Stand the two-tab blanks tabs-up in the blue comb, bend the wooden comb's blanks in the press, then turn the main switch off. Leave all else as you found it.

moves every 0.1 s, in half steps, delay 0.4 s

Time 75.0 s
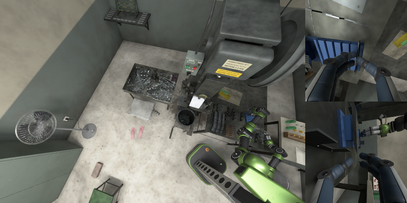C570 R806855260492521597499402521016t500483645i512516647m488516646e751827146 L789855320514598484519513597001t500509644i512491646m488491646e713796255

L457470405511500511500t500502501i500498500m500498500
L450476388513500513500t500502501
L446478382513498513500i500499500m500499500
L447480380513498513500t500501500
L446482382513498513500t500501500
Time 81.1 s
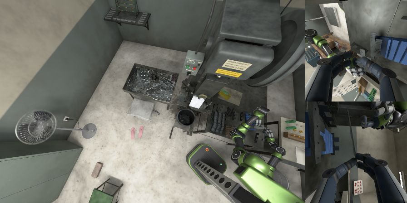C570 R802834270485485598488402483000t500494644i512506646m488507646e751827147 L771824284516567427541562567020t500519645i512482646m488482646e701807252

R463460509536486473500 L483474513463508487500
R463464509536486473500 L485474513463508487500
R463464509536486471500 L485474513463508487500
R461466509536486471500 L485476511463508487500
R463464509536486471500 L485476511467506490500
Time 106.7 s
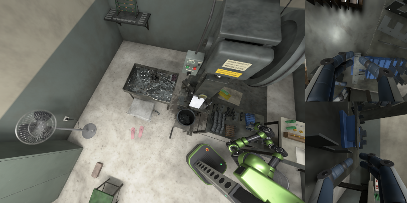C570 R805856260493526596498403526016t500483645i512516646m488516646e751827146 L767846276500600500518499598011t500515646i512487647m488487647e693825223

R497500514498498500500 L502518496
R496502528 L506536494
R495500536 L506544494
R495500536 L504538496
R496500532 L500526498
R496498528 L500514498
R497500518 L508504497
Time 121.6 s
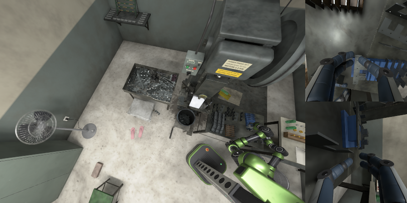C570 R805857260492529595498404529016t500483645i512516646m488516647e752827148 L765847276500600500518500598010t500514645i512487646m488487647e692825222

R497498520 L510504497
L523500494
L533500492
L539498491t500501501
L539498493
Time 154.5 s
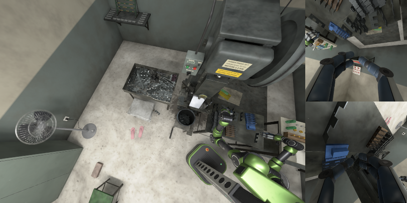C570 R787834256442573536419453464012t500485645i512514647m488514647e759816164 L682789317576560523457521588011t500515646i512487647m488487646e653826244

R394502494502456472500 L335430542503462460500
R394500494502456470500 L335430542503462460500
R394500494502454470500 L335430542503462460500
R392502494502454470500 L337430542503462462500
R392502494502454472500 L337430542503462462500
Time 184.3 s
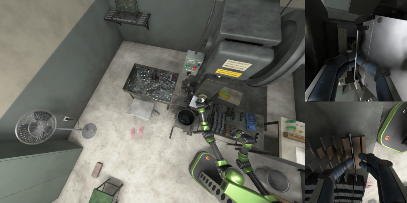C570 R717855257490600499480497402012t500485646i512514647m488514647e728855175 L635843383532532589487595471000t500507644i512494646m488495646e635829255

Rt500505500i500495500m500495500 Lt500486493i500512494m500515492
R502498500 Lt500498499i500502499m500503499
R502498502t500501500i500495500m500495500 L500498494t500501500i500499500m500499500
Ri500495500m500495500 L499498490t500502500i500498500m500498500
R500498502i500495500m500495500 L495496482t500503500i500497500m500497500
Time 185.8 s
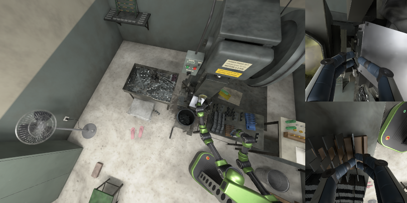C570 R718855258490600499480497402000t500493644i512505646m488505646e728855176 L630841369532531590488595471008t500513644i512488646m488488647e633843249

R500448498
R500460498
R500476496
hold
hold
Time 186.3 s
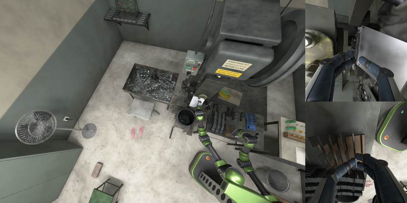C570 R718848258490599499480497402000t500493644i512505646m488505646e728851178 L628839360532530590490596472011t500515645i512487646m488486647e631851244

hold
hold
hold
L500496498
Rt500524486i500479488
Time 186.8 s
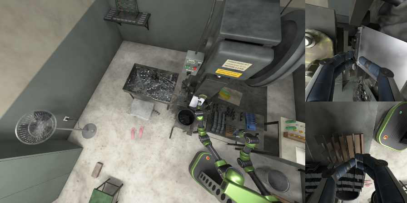C570 R718844258490600499480497402000t500493644i512505646m488505646e728848180 L628839360532530590490596472011t500515645i512486646m488486647e631851244

hold
hold
hold
hold
hold
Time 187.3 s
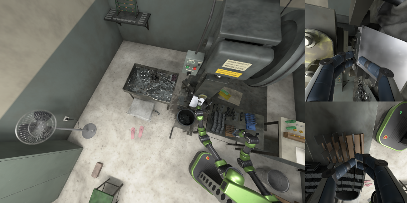C570 R718844258490600499480497402000t500493644i512505646m488505646e728848180 L628839360532530590490596472011t500515645i512486646m488486647e631851244

hold
R498472498500500502500 L498498466504500498500t500499501i500501501m500502500
R492450499500500504500 L495502431508498499500t500496501i500504501m500505500
R468446502493504514500 L490508387512498497500t500495500i500504500m500505500
R442458504486510525500 L488512357514498495500t500494500i500506500m500506500
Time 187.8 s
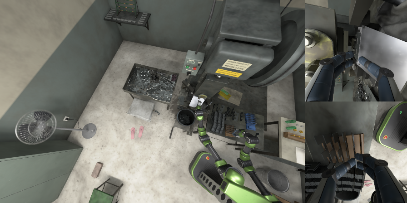C570 R718844258490600499480497402000t500493644i512505645m488505646e728848180 L628839360532530590490596472011t500515645i512486646m488486647e631851244

R421476506479514535500 L488514337517498493500t500494500i500506500m500506500
R411486508475516538500 L486516329519498493500t500495500i500505500
R407492507475516540500 L489518325519498493500t500495498i500504498m500504498
R405494507475516542500 L489524325518498495500t500488494i500509496m500510496
R405496507475516542500 L490536327516496495500t500482490i500514493m500515493
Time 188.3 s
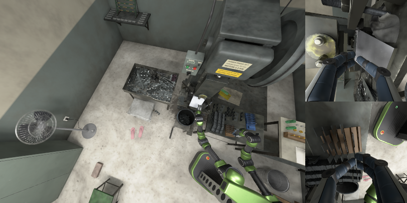C570 R712837258482598495478491403000t500493644i512505645m488505646e727842183 L626840342531523592492597478001t500509646i512491647m488492647e630863235

R407494507475518542500 L492550331512496497500t500484491i500513494m500513494
R407494507475518540500 L496566337510496497500t500492496i500507497m500507497
R407494507477518540500 L497580345506496496500t500499500i500501500m500502500
R405496507477516540500 L500596356504496498500t500501500i500499500m500501500
R405496507477516542500 L502610364502496500500m500500499
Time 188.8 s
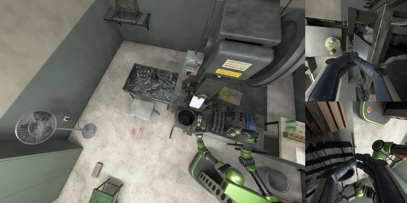C570 R692835260454587482473467410000t500493644i512505645m488505646e725834186 L623845308529511595496599490000t500502644i512497645m488497646e632883208

R405498507475516542500 L503622376498494500500m500500499
R405498507475518542500 L504630386492494501500i500501500m500501500
R405498507475518542500 L503638398486492503500m500501500
R407498507475518540500 L505644410482492505500
R413498506477516538500 L503652424476492504500m500502499
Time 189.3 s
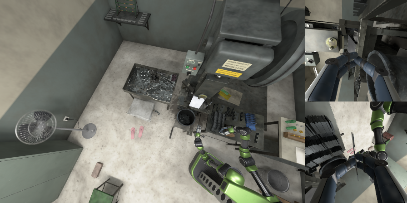C570 R673834262430567475476445420000t500493644i512505645m488505646e722829188 L622863279526507596498600493000t500504644i512496646m488496646e646894175

R423498504482514533500 L505656436470492506500
R450498502488510523500 L504662450462490505500
R474498500 L505664460457490507500t500498500
L504666470453490509500
L504666476451490509500i500502499
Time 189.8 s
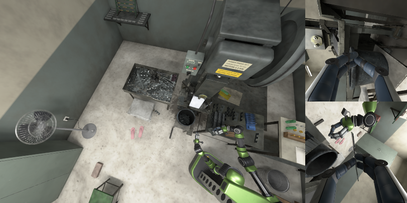C570 R653834264412540475486426434000t500493644i512505645m488505646e719828187 L623892261521518596496598482000t500504644i512496646m488496646e666892152

L501664480451490509500
L501658482451490509500i500501500m500501500
L501636484457492507500
L501608488466494506500t500499500
L501566492
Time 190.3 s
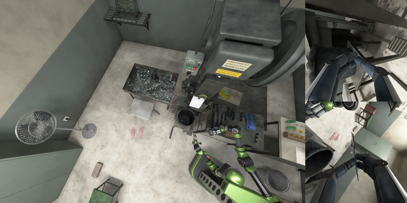C570 R649833264408532476489423437000t500493644i512505645m488505646e717829187 L623926254514547587494588454000t500504645i512496646m488496646e670890145

hold
L500510498496498502500t500500499
hold
Lt500499499
Lt500498499i500502499m500502499
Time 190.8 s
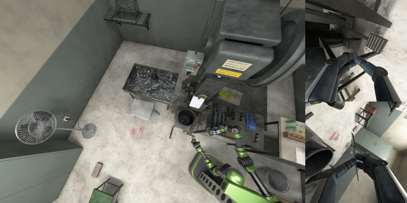C570 R649833264408532476489423437000t500493644i512505645m488505646e717829187 L623950251508567574493574433000t500504645i512496647m488496647e664892147

hold
Lm500502499
Lt500497499
hold
L502508502
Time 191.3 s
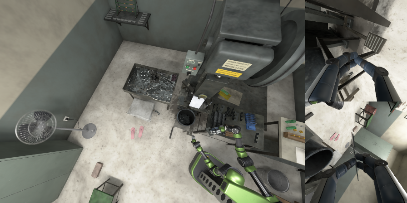C570 R649833264408532476489423437000t500493644i512505645m488505646e717829187 L623951251507568573493573432000t500505645i512496646m488496646e663892147

L503536508496500500500
Rt500523487 L505568516492498499500
L506598525488496501500
L508616529488496501500
L508628531486496501500
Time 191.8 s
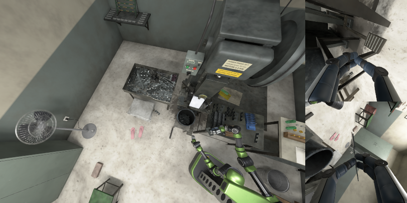C570 R649833264408532476489423437000t500493644i512505645m488505646e717829187 L623952251507568573493573432000t500504645i512496646m488496646e663892147

L508630531486496501500
L508628531486496501500
L506622527488496501500
L505606518
L503590510494498500500
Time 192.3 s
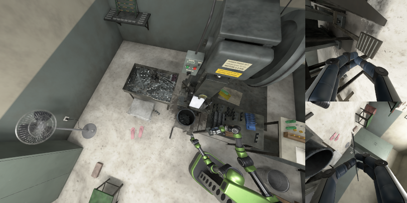C570 R649833264408532476489423437000t500492644i512505645m488505646e717829187 L625973256505573568495568427000t500504645i512496646m488496646e658894155

L502574502
L500566500
L500564498
L502570496t500496499i500508496m500509496
L502574498t500501501i500506498m500507498
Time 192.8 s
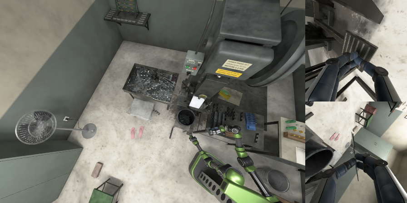C570 R649833264408532476489423437000t500492644i512505645m488505646e717829187 L626996261504578563496563422000t500504645i512496646m488496646e651895170

L502566496t500501501m500507498
L502550496
hold
hold
hold
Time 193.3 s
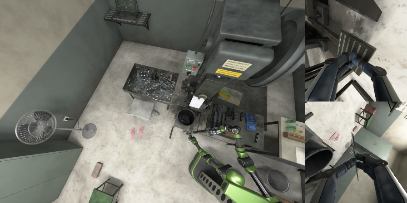C570 R649833264408532476489423437000t500492644i512505645m488505646e717829187 L626999261503577563496563423000t500499642i512494646m488494647e647894180

hold
hold
L502490496t500502501i500506498m500506498
L502458496t500507502i500500499m500501499
L500424496t500516503i500493500m500493500
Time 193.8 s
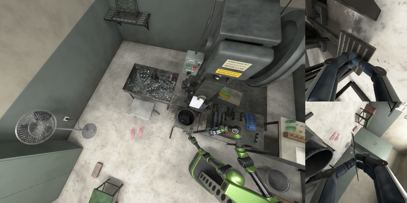C570 R649833264408532476489423437000t500492644i512505645m488505646e717829187 L626999261504577564496564423000t500498642i512493646m488494647e645893184

L500400494500502500500t500521504i500489500m500489500
L497378486506506498500t500524506m500489501
L496358476514510497500t500526506
R500496494500500500500 L492334471522514498500t500510502m500497501
L490326465526518496500t500501500
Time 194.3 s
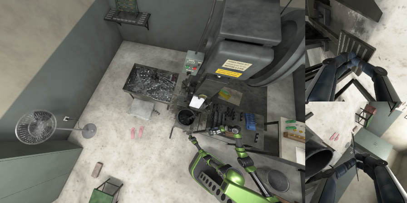C570 R649833264408532476489423437000t500492644i512505645m488505646e717829187 L625999261503577563496563423000t500498639i512490646m488490646e648894177

R500498496 L488324465530520496500t500496500
Ri500478487m500478488 L488324467534522494500
L490326469541526493500m500501499
L492328473547528491500
L495340480551530490500
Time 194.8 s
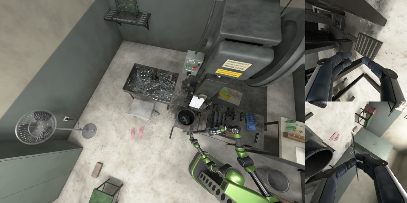C570 R648833264408532476489423437000t500492644i512505645m488505646e717829187 L624973257510570570492571430024t500522646i512482646m488481647e656894158

L497352484555530488500
L497368490555532488500
L498378494557532488500
L498388496557532488500
L498392498557532486500
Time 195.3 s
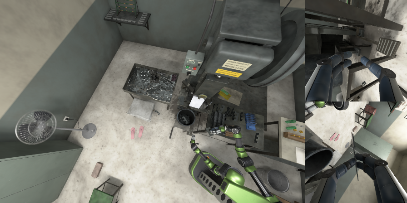C570 R648833264408532476489423437000t500492644i512505645m488505646e717829187 L623940252527547584486588455020t500519646i512482646m488482646e667892150

L500396498555532486500
L500398500555532486500
L500400500555532486500
L500400502555532486500
L500396502553532486500
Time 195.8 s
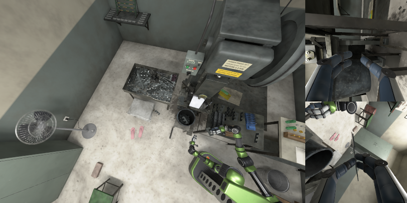C570 R648833264408532476489423437000t500492644i512505645m488505646e717829187 L623916251549511587489599493020t500519646i512482646m488482646e669892155

L502390504553532486500
L505380510551534488500
L507372515551536490500
L511364519549536491500
L512358523545536493500
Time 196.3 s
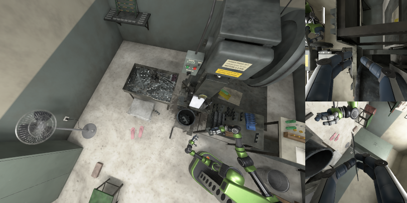C570 R648833264408532476489423437000t500492644i512505645m488505646e717829187 L623895252566476571502595531020t500519646i512482646m488482646e661894162

L514356525540534495500
L516358527538534497500
L522366528534530496500
L530376526530526498500
L540404523520518497500
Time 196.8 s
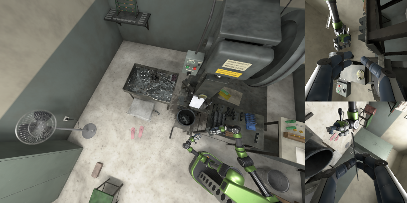C570 R648833264408532476489423437000t500492644i512505645m488505646e717829187 L626868255577452541519579558020t500519646i512482646m488482646e649895170

L545432519
L535462511
L522482504
hold
L502498498500500500500
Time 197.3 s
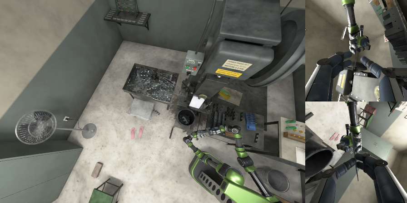C570 R648833264408532476489423437000t500492644i512505645m488505646e717829187 L631844260582445516531566568020t500519646i512482646m488482646e637893181

hold
L500498498
hold
hold
L500500498
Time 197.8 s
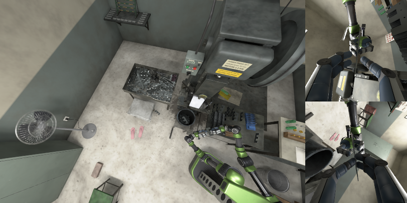C570 R648833264408532476489423437000t500492644i512505645m488505646e717829187 L635841261582444514532565569020t500519646i512482646m488482646e638893182

hold
hold
hold
hold
hold
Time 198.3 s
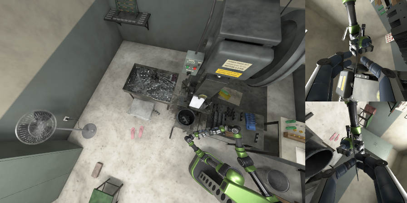C570 R648833264408532476489423437000t500492644i512505645m488505646e717829187 L635841261582444514532565569020t500519646i512482646m488482646e638893183

hold
hold
hold
hold
hold
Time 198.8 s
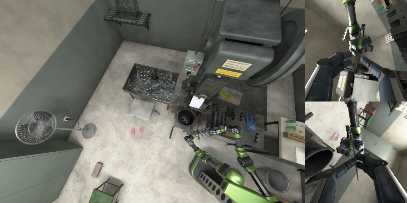C570 R648833264408532476489423437000t500492644i512505645m488505646e717829187 L635841261582444514532565569020t500519646i512482646m488482646e638893183

hold
hold
hold
hold
hold
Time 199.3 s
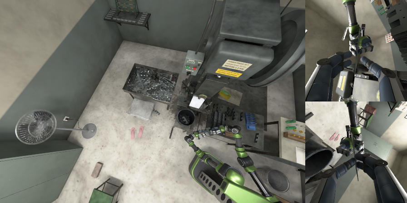C570 R648833264408532476489423437000t500492644i512505645m488505646e717829187 L635841261582444514532565569020t500519646i512482646m488482646e638893182

hold
hold
hold
hold
hold
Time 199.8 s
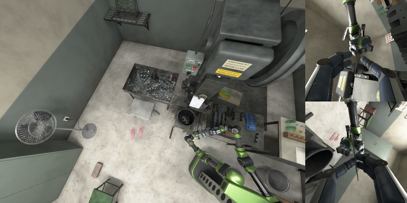C570 R648833264408532476489423437000t500492644i512505645m488505646e717829187 L635841261582444514532565569020t500519646i512482646m488482646e638893182

hold
hold
hold
hold
hold
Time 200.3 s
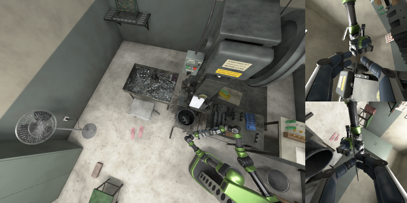C570 R648833264408532476489423437000t500492644i512505645m488505646e717829187 L635841261582444514532565569020t500519646i512482646m488482646e638893182

hold
hold
hold
hold
hold
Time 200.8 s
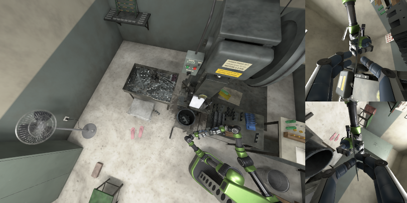C570 R648833264408532476489423437000t500492644i512505645m488505646e717829187 L635841261582444514532565569020t500519646i512482646m488482646e638893182

L510492501t500494499i500504500m500504500
L518486503502500502500
L524482504t500494500
L522482504t500495500i500504500m500504500
L516488501t500496500i500504500m500504500
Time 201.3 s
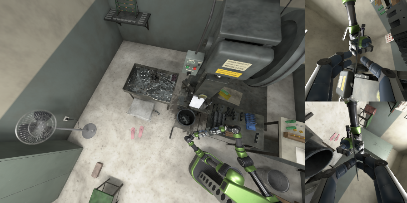C570 R648833264408532476489423437000t500492644i512505645m488505646e717829187 L635841261582444514532565569020t500519646i512482646m488483646e638893182

Lt500495500i500504500m500504500
L504496498t500495500i500504500m500504500
Lt500495500i500504500m500504500
Lt500501500i500504500m500504500
Li500504500m500505500
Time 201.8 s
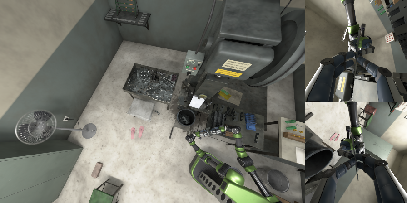C570 R648833264408532476489423437000t500492644i512505645m488505646e717829187 L639838262582445514532565569006t500511645i512488646m488488646e638893183

Lt500493497i500503498m500503498
Lt500481491i500510495m500510495
Lt500472484i500517491m500517491
Lt500472482i500520489m500520489
Rt500522488 Lt500474483m500521489
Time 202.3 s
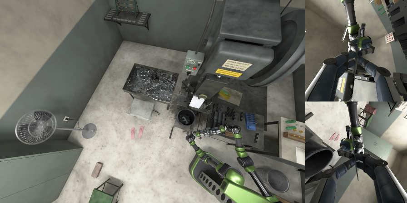C570 R649833264408532476489423437000t500492644i512505645m488505646e717829187 L639838263582445514532565569000t500510646i512493647m488493647e638893183

hold
Lt500475484
hold
Rt500519490i500481490m500481490
Rt500508496i500492496m500492496 L500496498
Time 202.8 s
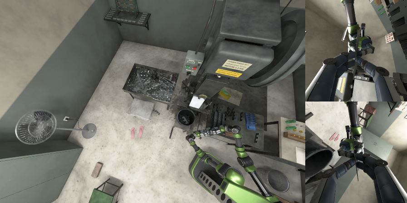C570 R648833264408532476489423437000t500492644i512505645m488505646e717829187 L639838263582445514532565569000t500505644i512493646m488493646e639893183

R502496498t500499500i500501500m500501500
Rt500498500i500502500m500502500 L500494498
R502496498t500497500i500503500m500503500 L498496498
R518492501t500497500i500503500m500503500 L484504497498498500500
R540488505502498496500t500497500i500503500m500503500 L468514498494496500500
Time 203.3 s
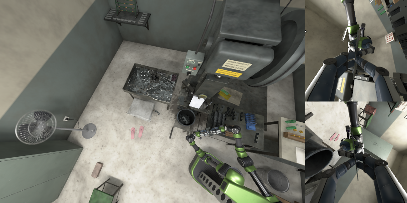C570 R648833264408532476489423437000t500491644i512505645m488505646e717829187 L639838263582445514532565569000t500505644i512493646m488493646e639893183

R568488507509494487500t500499500i500503500m500503500 L463514513484486499500
R586494504516490475500t500499500i500503500m500503500 L469506536474476500500
R598498501523486464500t500499500i500503500m500503500 L476496554466468500500
R600502497527482458500t500498501i500503501 L481490565462464497500
R603504495527480454500 L481488569460460497500
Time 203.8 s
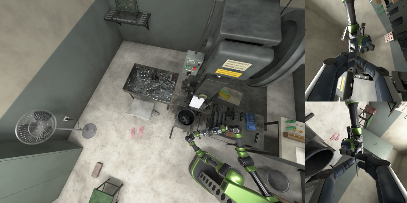C570 R652832265409533476489423437006t500487645i512510646m488510646e718828187 L636839263582445516531566568000t500505644i512493646m488493646e638892183

R603506493527480454500 L481488571458460497500
R603506493528482452500 L481486573458458497500
R603508493530482452500 L481486573458458497500
R601508493530480452500m500501500 L483486573458458497500
R601508493529480454500 L481486573458458499500
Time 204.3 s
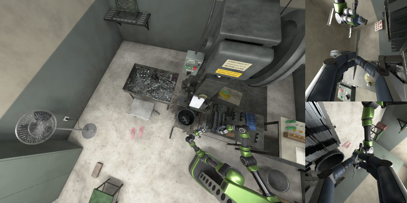C570 R672833265423559474478439424011t500485645i512513647m488513646e723826189 L631839275575452546518581556000t500505644i512493646m488493646e637892183

R601508495527480454500 L482486577456460499500t500476485i500521489m500522488
R601508493527482454500 L484486585456460499500
R601508493528482452500 L489486603456464501500
R601508493530482452500 L491488626454466505500
R593518493527482456500 L495490646455474507500
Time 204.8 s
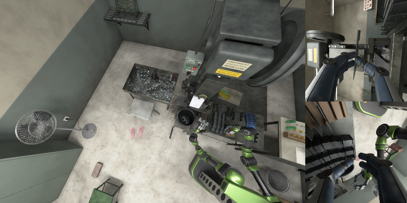C570 R693836265450584481473464411012t500485645i512514647m488514646e726829188 L627837291556470577506594533000t500505644i512493646m488493646e636891188

R581528494523484462500 L501494658459482509500
R557540494516488473500 L508496665461490511500
R532546496 L510498669465496512500
R514538497 L514500667467498512500
R504524496 L516502666469500512500
